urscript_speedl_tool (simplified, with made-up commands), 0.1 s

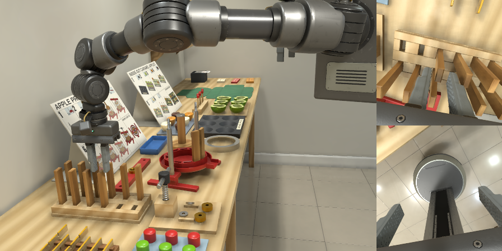R 318 146 1217, 0 100 0, 53 0 85, 110. L -247 369 874, 0 100 0, -98 0 22, 24. Base. Camera 511, -1 29 96, 100 5 0

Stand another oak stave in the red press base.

right: speedl(in_tool([0.000, 0.000, 0.000, 0.00, 0.00, 0.00]), a=5)
right: rq_move(0)
left: speedl(in_tool([0.002, -0.003, 0.078, 0.00, 0.00, 0.00]), a=5)
left: rq_move(200)
set_base([0.000, 0.000, 0.00])
